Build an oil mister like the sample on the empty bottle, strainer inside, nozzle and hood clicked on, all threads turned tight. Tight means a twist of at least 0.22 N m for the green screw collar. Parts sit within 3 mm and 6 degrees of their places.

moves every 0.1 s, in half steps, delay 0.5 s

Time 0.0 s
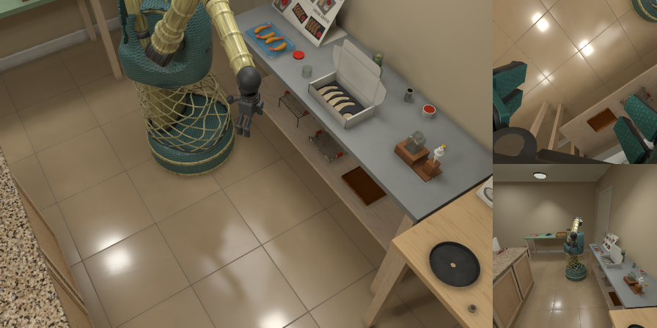C554 R495846547501600500539500592112e447758654

hold
R499496502
R499488502e500488500
R500476500e500476500
R500466500e500466500
R499458502e500462500
R499450502e497458501
R500450500e497458501
R500454500e500458500
R502458501e500458500
R502458501e500458500
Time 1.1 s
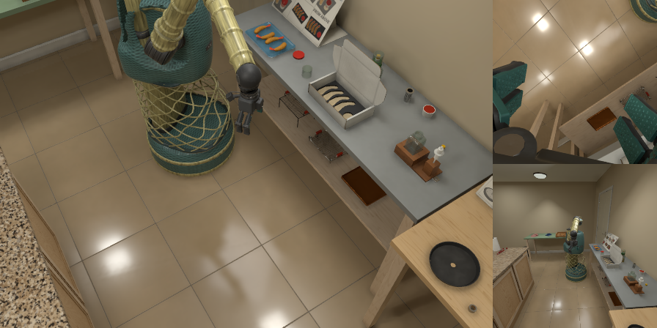C554 R495841547501600500539500592112e447754654

R499458502e500458500
R499458502e500458500
R500456500e500458500
R500460500e500458500
R500460500e500458500
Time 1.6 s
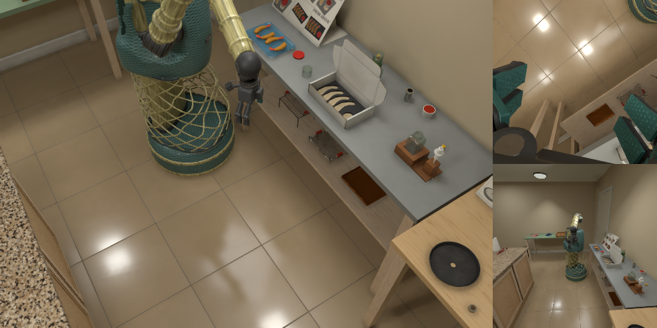C554 R495828547501600500539500592112e447742654

R499456502e500458500
R501456503e500458500
R501458503e500460500
R500462500e502462501
R500460500e500460500
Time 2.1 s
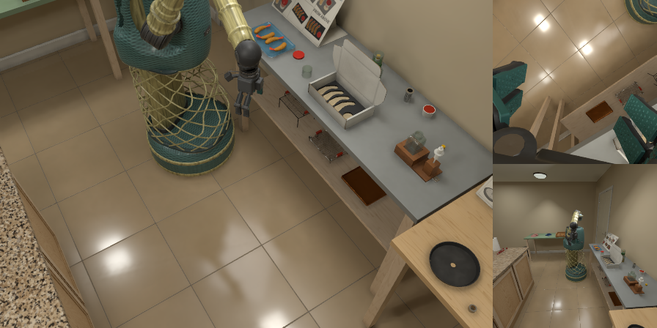C554 R495817547501600500539500592112e447731654

R500460500e500460500
R499460502e500460500
R499468502e503462499
R500476500e503468499
Re503482499
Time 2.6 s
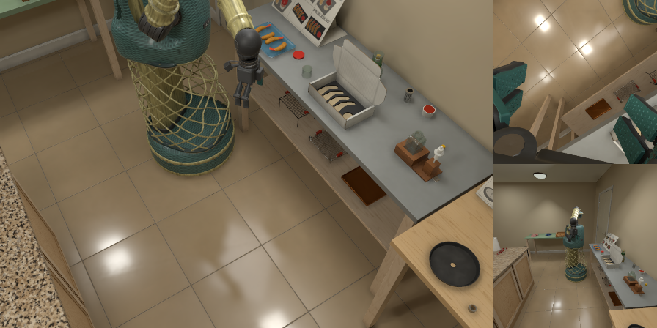C554 R495805547501600500539500592112e447719654

hold
hold
hold
hold
hold
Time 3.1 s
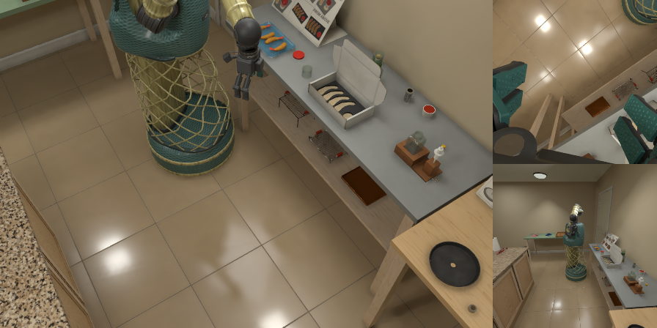C554 R495796547501600500539500592112e447709654

B500500496
B500500488
R499498502 B500500477
R496498500 B500500467
B500500457
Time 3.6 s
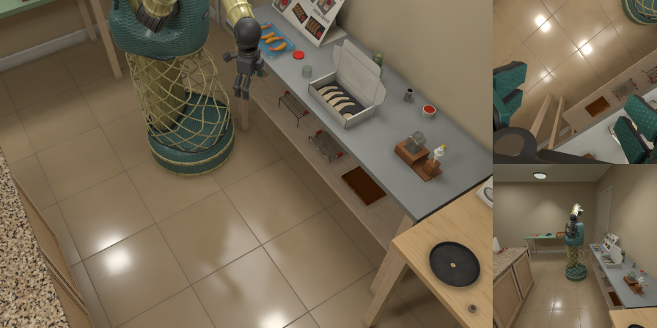C554 R495796547501600500539500592112e447708654

R496498498 B500500448
B500500440
B500500434
R497498501 B500500428
B500500425
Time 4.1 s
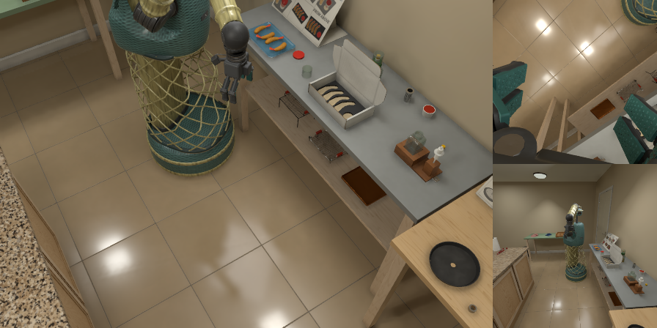C554 R482796541500600500545500589112e441708651

B500500423
B500500422
B500500423
B500500425
B500500430
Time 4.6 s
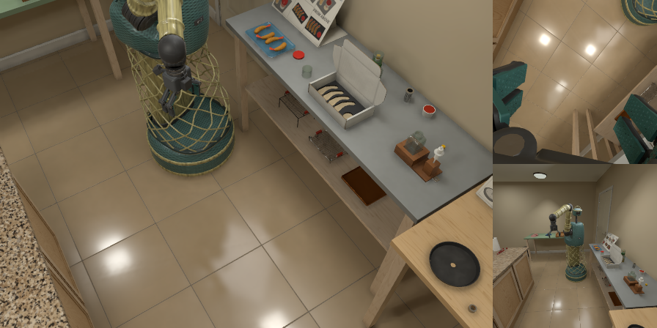C554 R432796526500600500564500576112e418708642

B500500436
B500500443
B500500451
R504500502 B500500460
R504500500 B500500469
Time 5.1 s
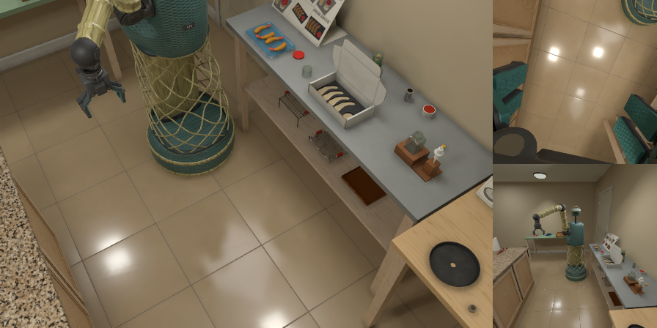C554 R366796524501600500584499554112e387708640

B500500480
R504498500 B500500491
R507498499 B503500498
B508500500
B515500500
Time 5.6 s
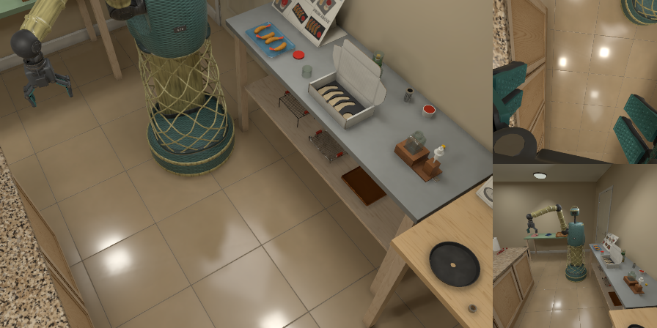C554 R322796535501600500593499536112e366708643

B522500501
B529500501
B536500500
B541500500
R501502498 B546500500
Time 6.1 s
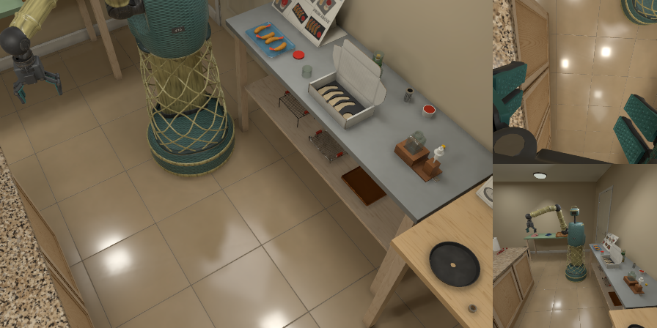C554 R315795536501600499595500532112e363708643

B552500500
B557500500
B560500500
B564500500
B565500500
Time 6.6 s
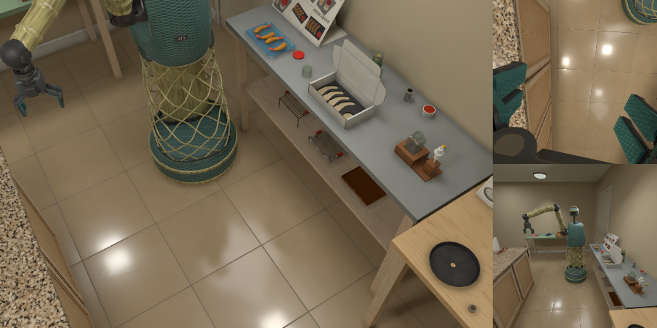C554 R321796520500600500595500532112e369708627

B567500500
B569500500
B568500500
B568500500
B567500499
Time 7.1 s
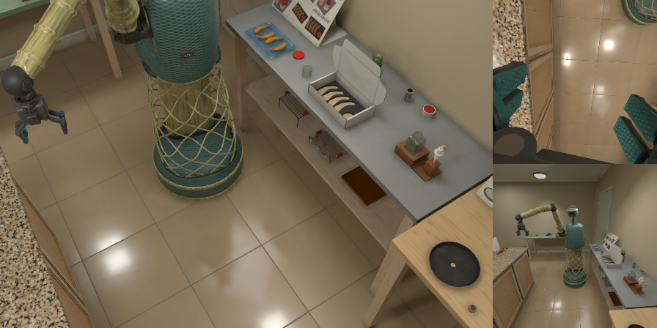C554 R331796490500600500595500532112e379708596

B564500500
B561500500
B559500500
B554500500
B549500500
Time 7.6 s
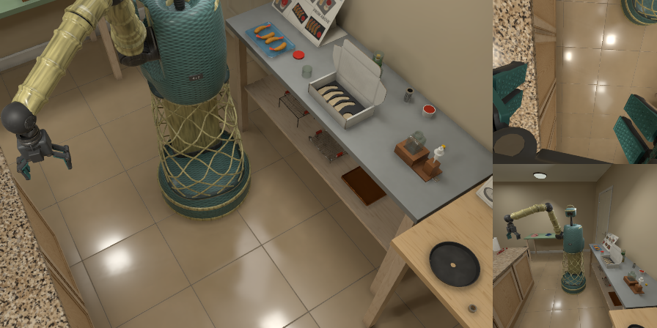C554 R342796454500600500595500532112e390708561

B543500500
B538500500
B532500500
B526500500
B518500500
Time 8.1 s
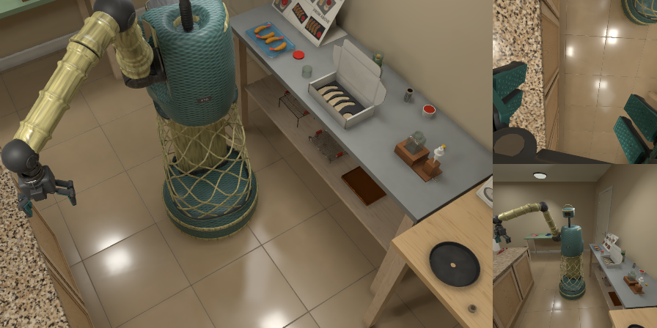C554 R353796422500600500595500532112e401708529

B511500500
hold
B501500503
B500500509
B500500515
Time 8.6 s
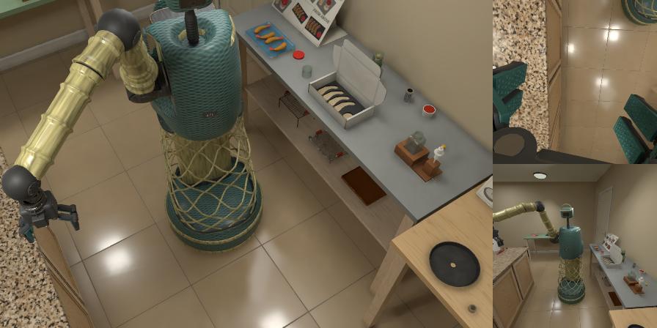C554 R359796403500600500595500532112e407708511

B499500521
R504498500 B499500528
B500500534
B500500540
B500500545
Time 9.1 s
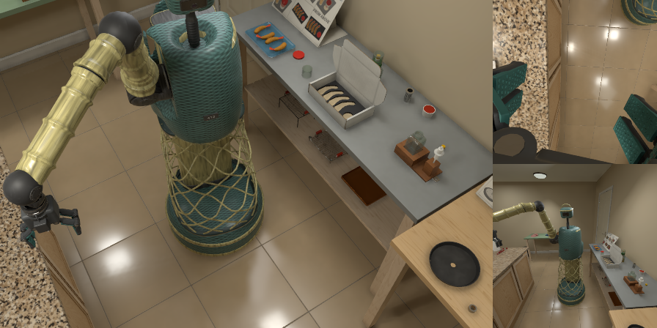C554 R362796400501600500594500533112e409708507

R502500501 B500500550
B500500555
R504498502 B500500560
B500500564
B500500569
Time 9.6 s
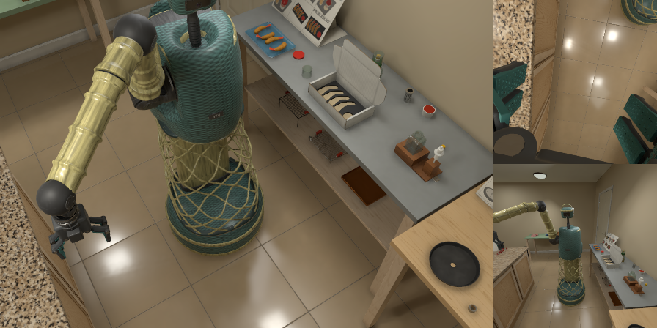C554 R387796393501600500590500544112e421708505

R502500501 B500500572
B500500574
B500500577
R501498503 B500500579
B500500581
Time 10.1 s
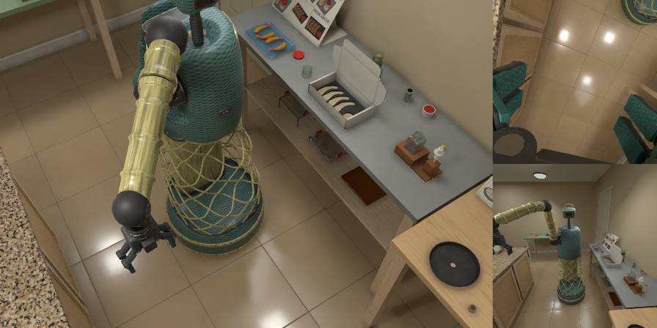C554 R435796386501600500578500562112e444708503

R501498503 B500500583
B500500584
B500500584
B500500584
B500500583
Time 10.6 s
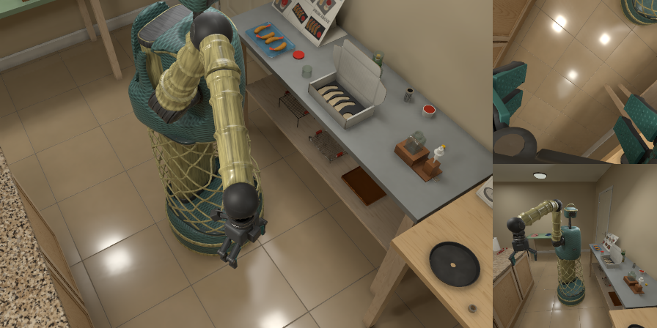C554 R498796394500600500557500582112e473708508

B500500582
B500500580
B500500578
B500500576
B500500573
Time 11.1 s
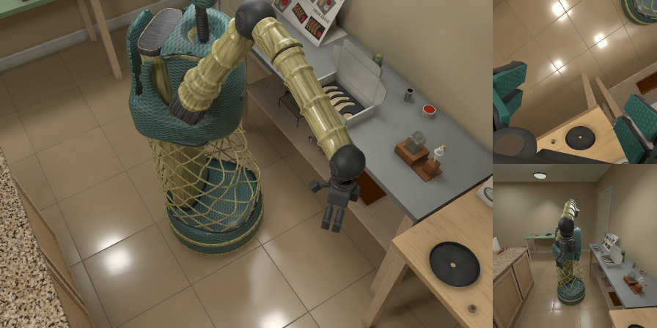C554 R563796423500600500528500596112e503708524

B500500569
B500500565
R498498499 B500500561
B500500556
R498500499 B500500551
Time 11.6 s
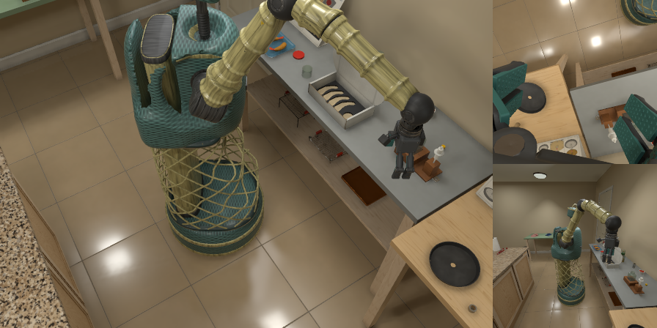C554 R612796469500600500498500600112e525708547

B500500546
R498498499 B500500541
R498498499 B500500535
B500500529
B500500522
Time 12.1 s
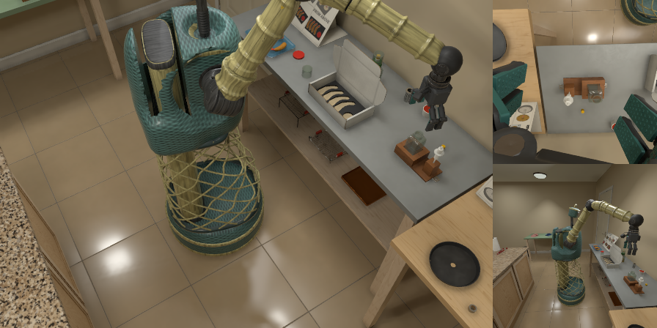C554 R641796515500600500474500596112e537708569

R499500497 B500500516
R498500495 B500500510
hold
R498498499
hold
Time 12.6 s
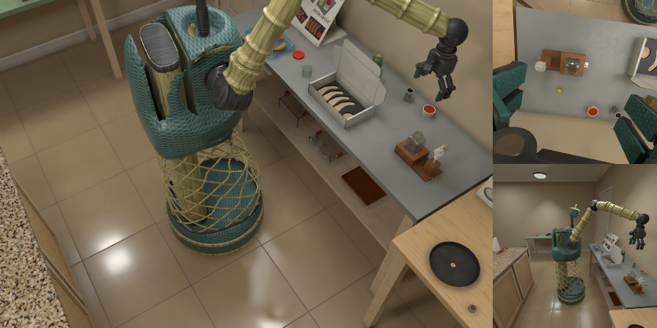C554 R652796546500600500460500591112e541708584

hold
hold
R502508510500498500500
R503520523500494500492
R508540542500488500500
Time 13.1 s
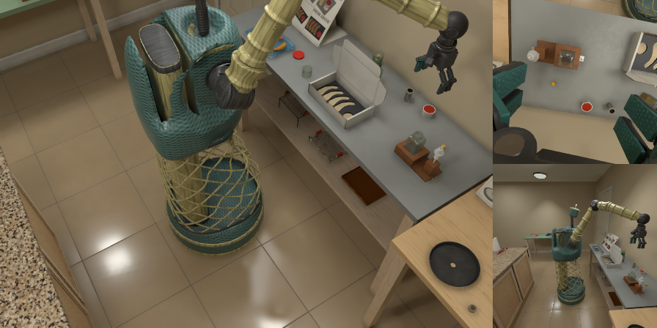C554 R654796552500600500456500590112e542708587

R512556559500484500487
R516564570500482500500
R516568574500480500494e522522531
R515568573500480500500
R515570573500480500493
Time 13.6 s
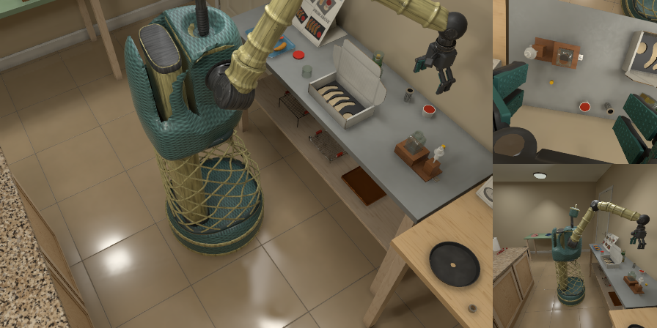C554 R654799555500600501454500589105e542709587

R517570572501482498500
R516570574501482498494
R515568578500480500500e528530531
R516568576500480500493e528532531
R516570576501478498500e530534528
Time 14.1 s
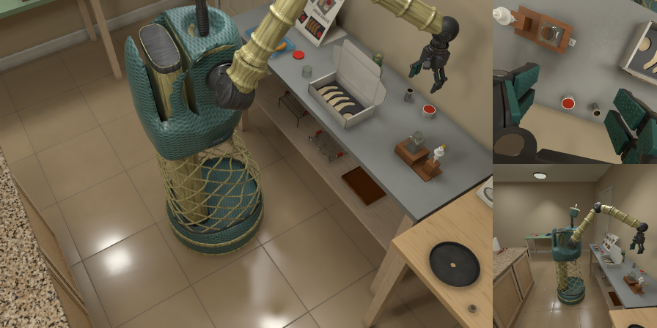C554 R659817575500600500438500579089e548714594

R515570572501478498496e530534526
R515568572501480498500e530538526
R515570572503482499497e532540527
R517570572500482500500e532544527
R516566570500482500497e530544526
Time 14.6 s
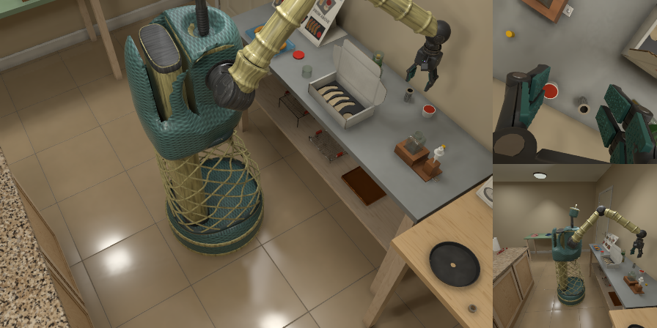C554 R663837595500600499425500566071e556722602

R513560562501484498500e526542526
R511550552501486498500e522536520
R507540535501490498500e519528512
R505532519503494499500e514520508
R501522509e510512502
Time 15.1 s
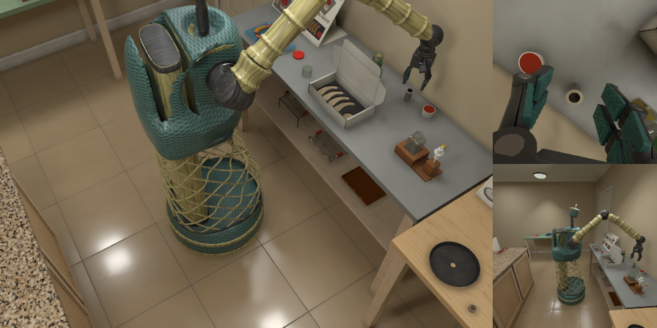C554 R668857616499600499414500550061e565734610

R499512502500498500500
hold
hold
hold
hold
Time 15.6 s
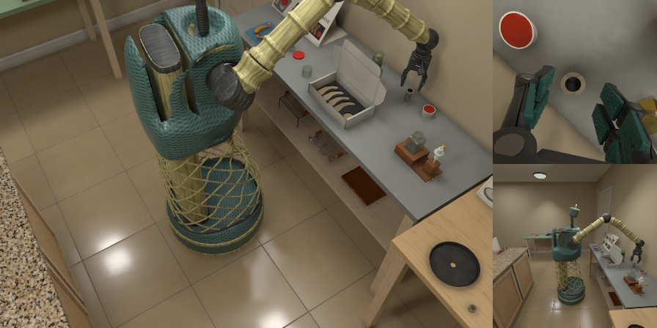C554 R670869626500600500409500542061e571743616

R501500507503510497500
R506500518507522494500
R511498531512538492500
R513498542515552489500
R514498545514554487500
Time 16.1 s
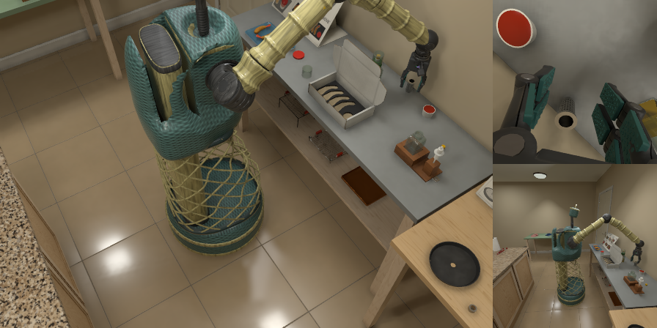C554 R670870626500600500409500541061e571744616

R511498541513548486500
R509498530509538489500
R509498521506526492500
R505500513504516495500
R501500507503508497500e495502513
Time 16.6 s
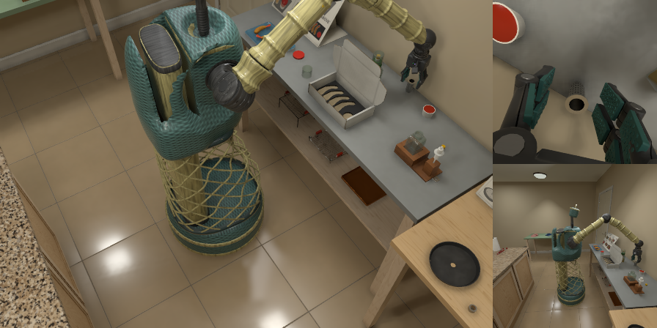C554 R672870634508599508427500568060e570744618

R500500504501504498500
R498500504
hold
hold
R499510497
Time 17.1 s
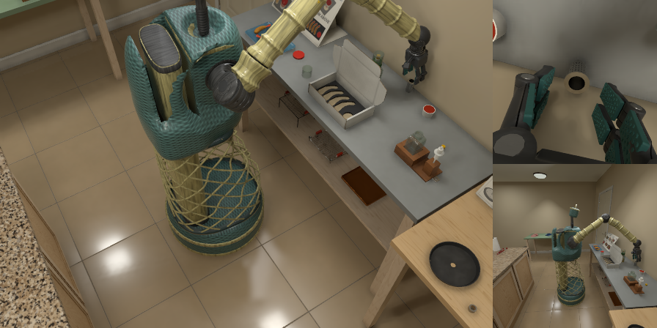C554 R675870640518598511449500586060e566744625

R499522497500500500495
R501530498
R501526498500500500496
R500518500
R500510500
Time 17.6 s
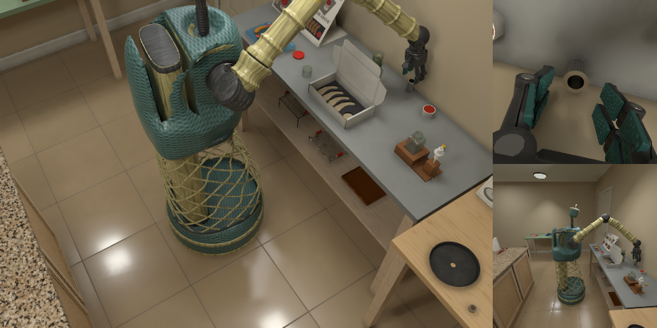C554 R675870640519598511450500586061e565745627

hold
hold
R498500499500500500476
hold
hold
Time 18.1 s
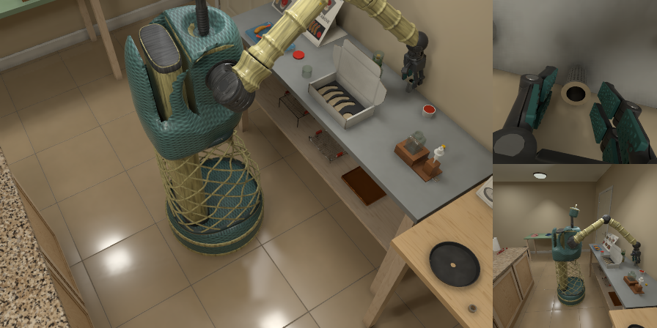C554 R675877640519598511450500586054e568747626

hold
hold
R499500502500500500494
hold
hold
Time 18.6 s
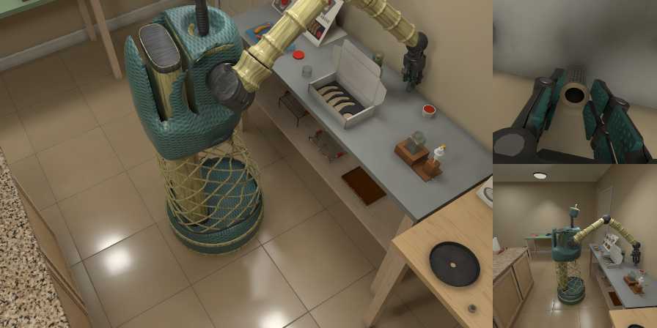C554 R675877640519598511450500586035e568748626

hold
hold
R499500502
R498500504
R499500502
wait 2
R499484497
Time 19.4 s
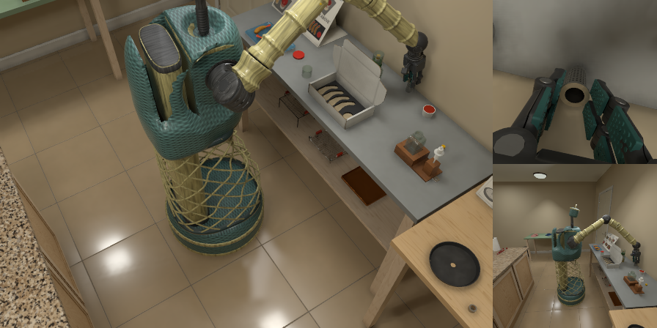C554 R675877640519598511450500586035e568748626

R499468493500498500500
R495450472500494500500
R490442446500488500500
R485446422500484500500
R482456408499482502500e494450426
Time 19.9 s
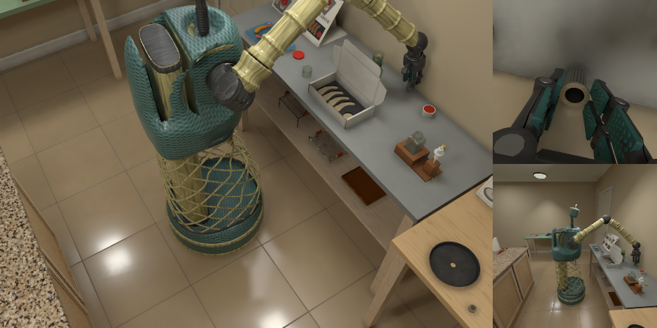C554 R675877640519598511450500586035e568748626

R483462402501480503500e497454420
R483462402500480500500
R483462402500480500500
R483462402499478502500
R484462400499478502500
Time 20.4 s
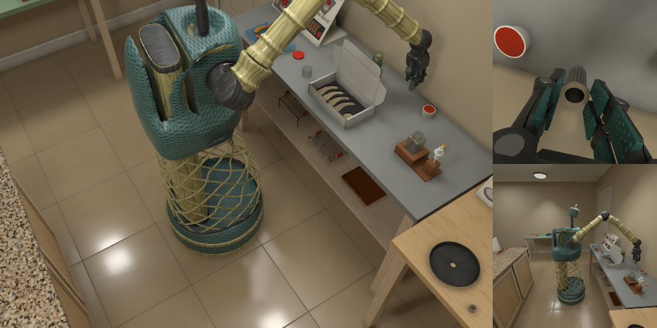C554 R672864627518597513441500581035e565737616

R484462400499480502500
R483462402499478502500e484474419
R482462403500478500500e482478423
R484462404500480500500
R485462402500480500500
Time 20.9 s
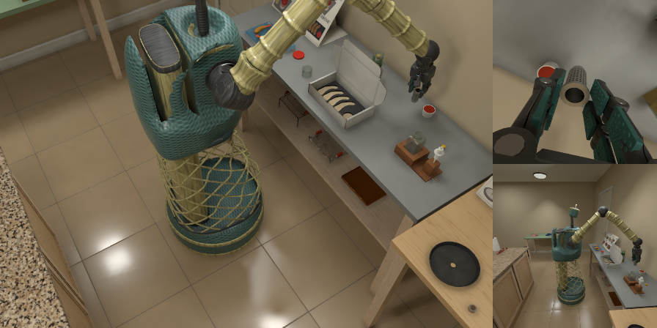C554 R668853599515597516426500567035e564725592

R483462402497480501500
R484462404497482501500
R486472416500482500500e483492437
R487484427500482500500
R492506451499488502500
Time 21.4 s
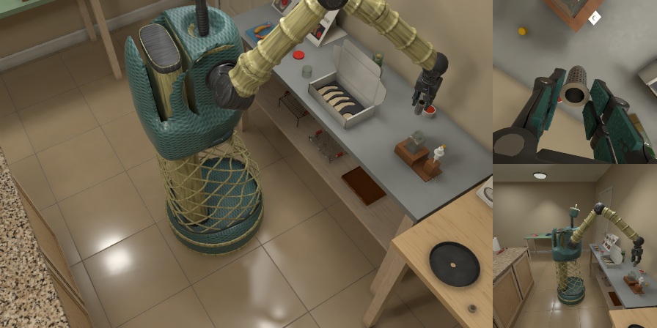C554 R663843572512597520414500551035e559717568

R497522477499492502500
R499522493
R498512499
R497504501
hold
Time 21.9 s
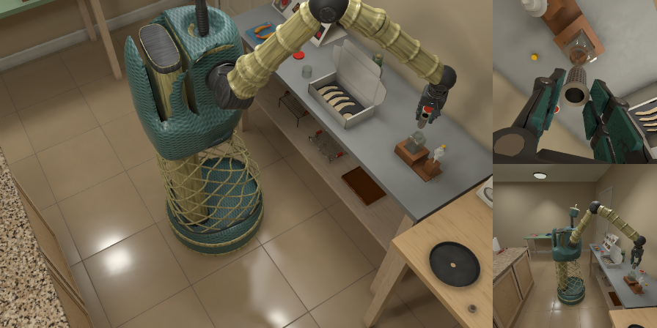C554 R660836548508597521407500536035e554715548

hold
R500500504
hold
hold
hold
